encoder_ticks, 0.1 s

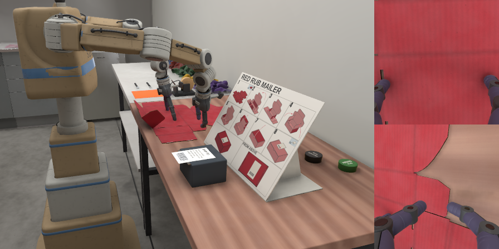R joints 87 26 -109 62 -48 22 -137, 516 -186 45, 10 44 -89, 3 -90 -44, 28, tips 0 -23 146, 0 22 147. L joints 87 -8 -111 65 -66 -6 -107, 444 37 14, 20 -1 -98, -2 -100 1, 126, tips 0 76 145, 0 -75 146. Torso joints 547. Base. Camera 95 -1381 502, 27 90 -35, 96 -29 0
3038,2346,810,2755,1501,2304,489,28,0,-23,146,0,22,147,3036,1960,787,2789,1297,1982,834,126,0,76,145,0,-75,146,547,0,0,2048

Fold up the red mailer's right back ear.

3016,2333,803,2727,1519,2306,479,28,0,-23,146,0,22,147,3021,1947,773,2765,1304,1984,824,119,0,66,149,0,-63,150,546,0,0,2048
